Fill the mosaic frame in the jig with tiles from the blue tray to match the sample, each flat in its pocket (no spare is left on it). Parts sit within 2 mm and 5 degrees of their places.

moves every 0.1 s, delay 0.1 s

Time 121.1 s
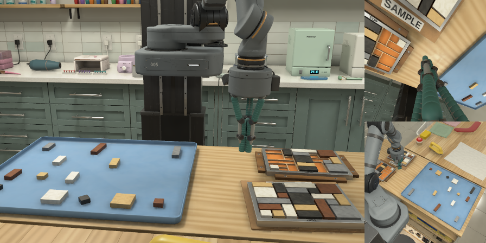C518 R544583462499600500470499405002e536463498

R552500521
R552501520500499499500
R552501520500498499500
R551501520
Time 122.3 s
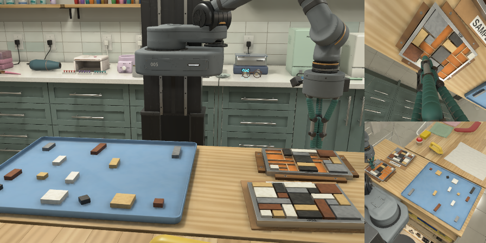C518 R594589482500600500475500403002e567473513

R500502500
hold
hold
hold
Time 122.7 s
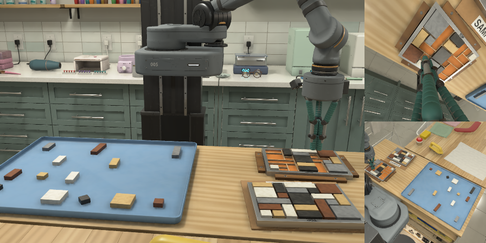C518 R594590482500600500475500403002e567474513

R498492499
R495484498
R482483493500498500500
R467488487501496501536
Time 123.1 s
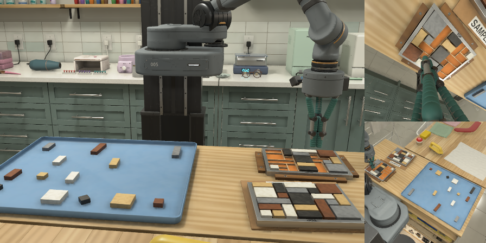C518 R593587481500600499475500403002e566471514

R455493482501495500500
R449497480501495500500
R447499479500495501500
R447499479500494501500
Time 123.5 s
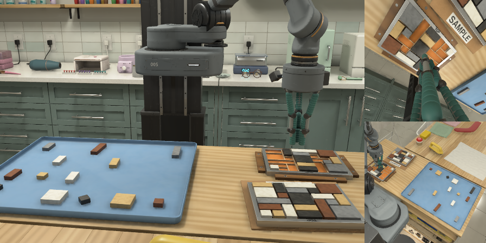C518 R575583474500600500482500402016e555465508

R447500479500494501500
R447500479500495500500e467498483
R447500479501494500500e467501484
R447500480500494501500e467499482
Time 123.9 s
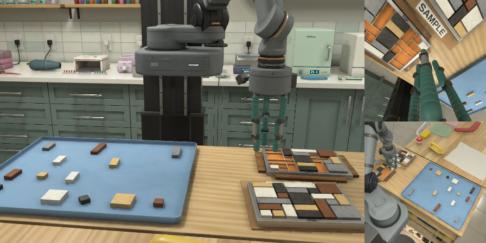C518 R552583465500600500491500400038e541463500

R447500479500494501500e466499480
R447500479500495501500e466500483
R447500478500495501500e466502484
R447500480500494501500e466504484
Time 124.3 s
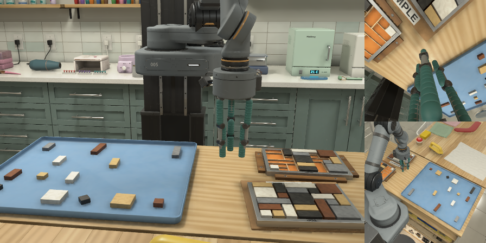C518 R529583456500600500499500400038e525462492

R447500480500494500500
R447500479500495500500
R448500478500495501500
R448500479500494501500
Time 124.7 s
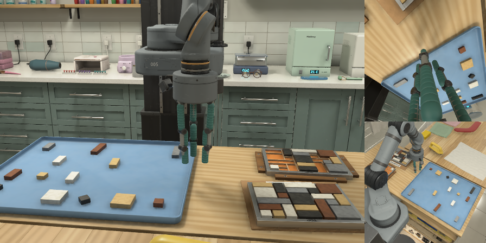C518 R506583446500600500508500400038e510464485

R448500480500494500500
R447499479499494500500
R447500479499495500500
R447500479500495500500
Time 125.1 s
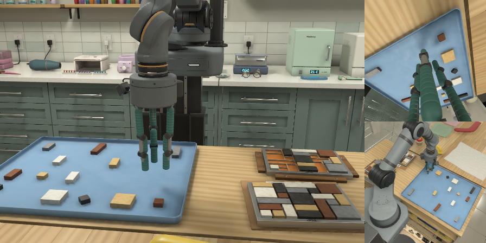C518 R484583437500600500517500401038e494468478

R448501480500494500500
R448502480499494501500
R454505482499495501500
R463509485499495500500e474522492
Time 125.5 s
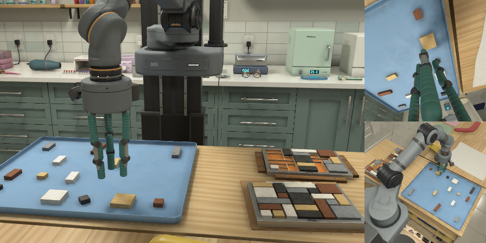C518 R461583428500600501526501403038e477474472

R475513489499495500500
R485514493499496500500
R494511497
R498506499
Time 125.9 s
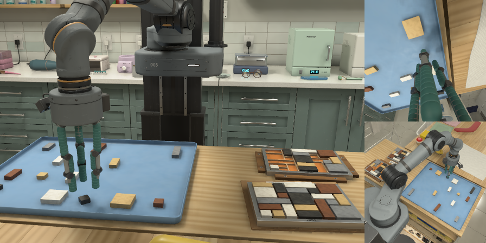C518 R449588423500600501533501405038e468483469

hold
hold
R500500500
hold
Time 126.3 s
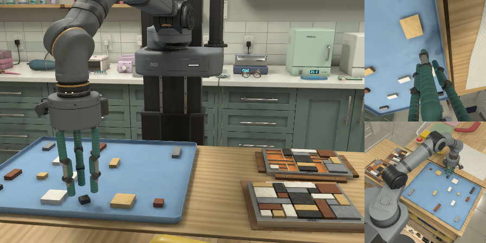C518 R449590423500600500533500406038e468484468

R500501500
R501505500
R501509500500499500500
R501510500
R500510500
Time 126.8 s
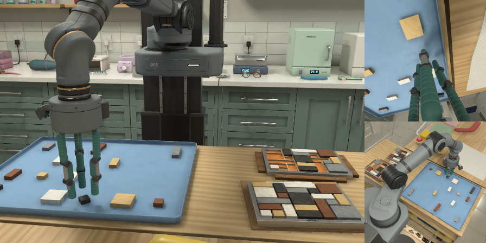C518 R449592423500600500533500406038e468485468

R500507500
R500504499
hold
hold
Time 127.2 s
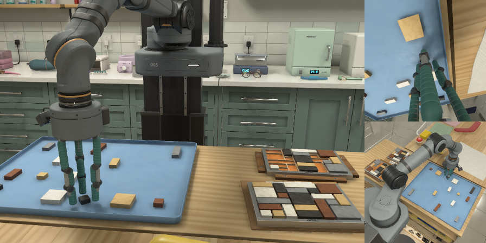C518 R449595423500600500534500406038e467487467

R500500500500500500462
hold
hold
hold
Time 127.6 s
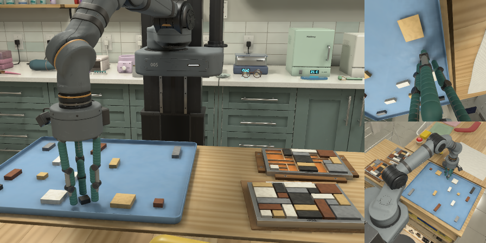C518 R449595423500600500534500406031e467487467

hold
hold
hold
hold
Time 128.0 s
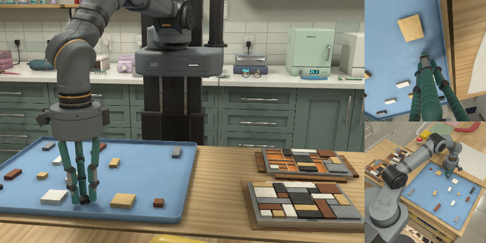C518 R449595423500600500534500406025e467487467

hold
hold
R500491501
R502482501
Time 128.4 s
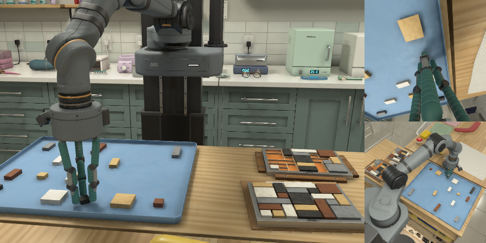C518 R449595423500600500534500406025e467486468

R512475505500502500500
R524475510500504500500
R539481515501506500500
R549489519501507500500
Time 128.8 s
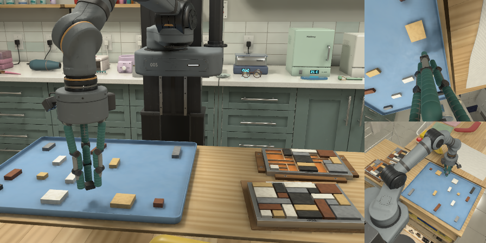C518 R456585426500600499529499404025e475475472

R552495520501506500500
R553499521501506500500
R553500521501507500500e540491513
R552500521501507500500
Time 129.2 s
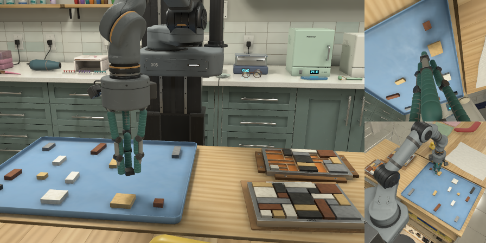C518 R476583434500600499521499402025e488469476

R553500521501506500500
R553500521500506500500
R552500521500507500500
R552500521501507499500
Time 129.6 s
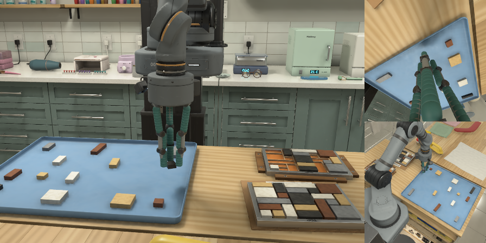C518 R498583443499600499511499401025e504465482

R553500521501506499500
R553500520500506499500
R552500521500506500500
R552500521500506500500
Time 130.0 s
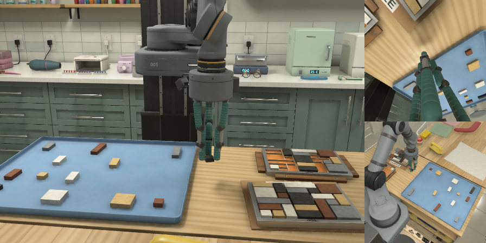C518 R521583452500600500501500400025e520463489

R553500521501506500500
R553501521501507499500
R552501521500507499500e533502521
R552500520500506499500e532503522
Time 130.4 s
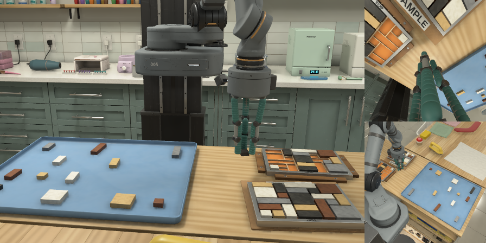C518 R544583462499600500491500400025e535462496

R552499521500506500500
R553500521500506500500
R552501520500506499500
R551501520500507499500
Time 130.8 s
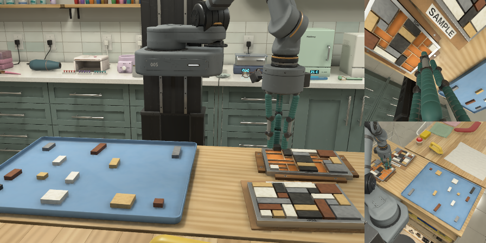C518 R566583471499600500481500402025e550464505

R548503519500507499500
R542505517500506499500
R532509513500505499500
R522511508499504499500
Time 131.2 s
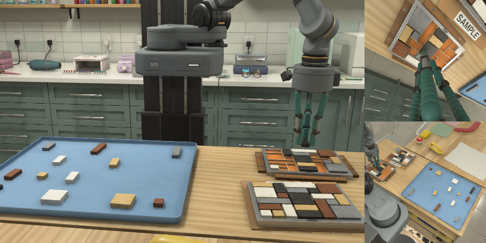C518 R587584479499600500472500404025e562468512

R511512504
R504510502500501499500
R501507500
R499504500
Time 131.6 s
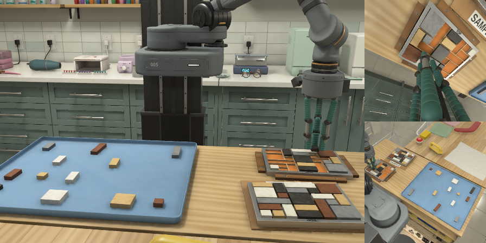C518 R593589482500600500467500405025e567473512

R499502499
hold
R500500500
hold
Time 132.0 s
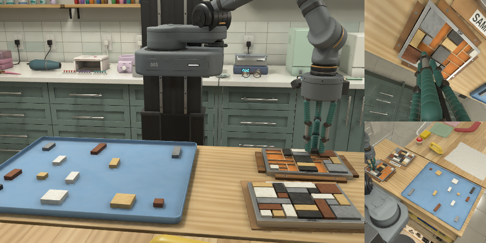C518 R593590482500600500467500405025e566473512

hold
R501502500
R501505500
R500506500
R500505500
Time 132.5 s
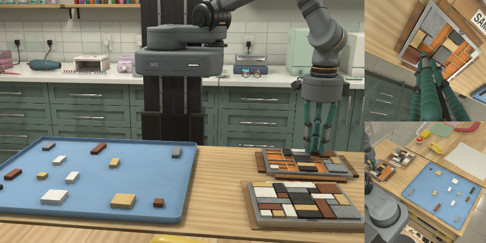C518 R593592482500600500468500405025e567474512

R500504500
R500504500
hold
hold
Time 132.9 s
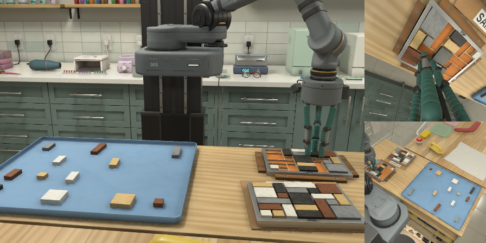C518 R593593482500600500467500405025e567475511

hold
hold
R500501500500500501510
R500501500500500501508
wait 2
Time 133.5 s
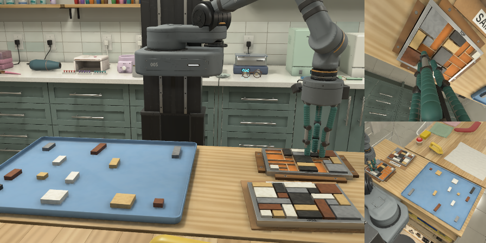C518 R593593482499600500468500405031e567476511

R500497501
R500489501
R493481501500504500500
R480478502500509500500
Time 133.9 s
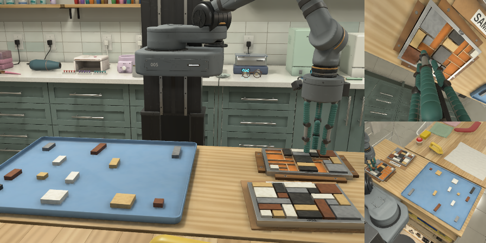C518 R593590482499600500467500406033e567474512

R466481504500514500512e478477510
R455488505500517500500
R449494506500518500500
R447498506500519500500
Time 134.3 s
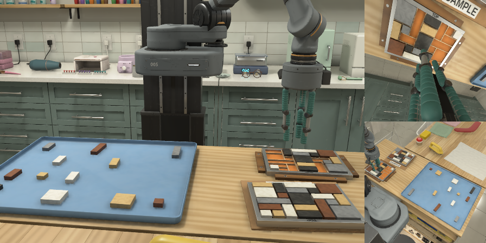C518 R577583484500600499447500415041e558465515

R447500506501519501500
R447501506501519501500
R448500506501519501500
R447500506500518501500
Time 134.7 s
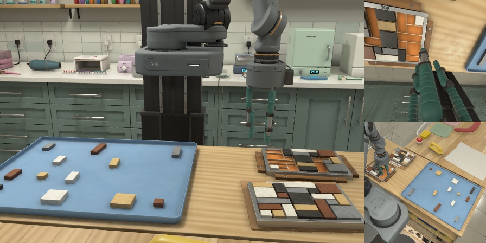C518 R554583486501600500425500434045e545459514

R446500506500518501500e468494499
R447500506501519501500e468497499
R447500507501519501500
R447500507500519501500
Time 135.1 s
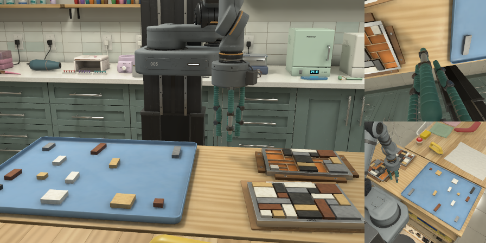C518 R531583488501600500410500457045e531456513

R447501506500519501500
R447501505501518501500
R451504505501518501500
R457508505500519501500
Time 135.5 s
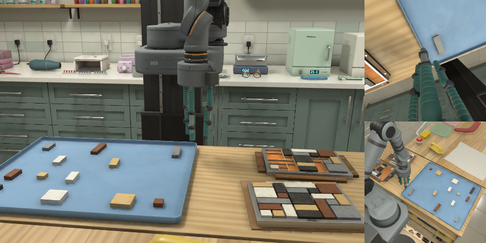C518 R508583491500600500401500484045e515454511

R467511504500517501500
R480513502500514501500
R490512500500510501500
R497509500
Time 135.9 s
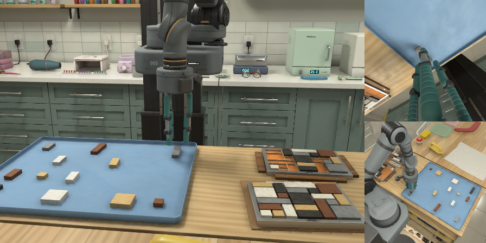C518 R496588492500600500400500508045e503457508

R499504500500501500500
hold
hold
hold
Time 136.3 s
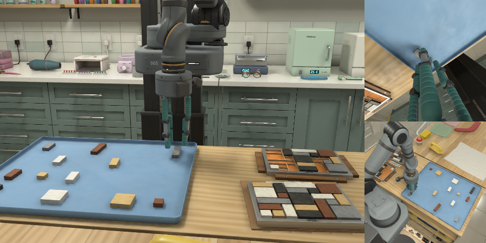C518 R496590492500600500400500510045e502459507

R501505500
R500509500
R500510499
R500509499
